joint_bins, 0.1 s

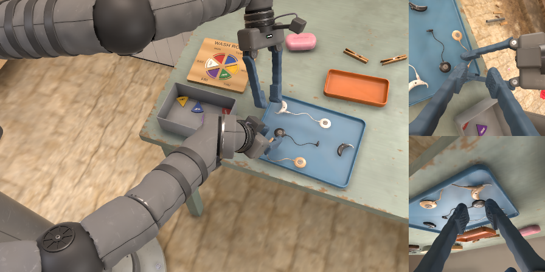R joints 82 -18 -115 45 95 -39 -146, 644 279 47, 40 45 -79, -75 66 -1, 26. L joints 100 -5 121 70 58 118 -144, 635 322 147, 17 -64 -75, -69 -62 37, 30. Camera 618 -165 858, -14 47 -87, 99 12 -10

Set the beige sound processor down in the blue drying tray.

139 136 126 148 124 128 143 70 128 128 128 128 128 128 128 62
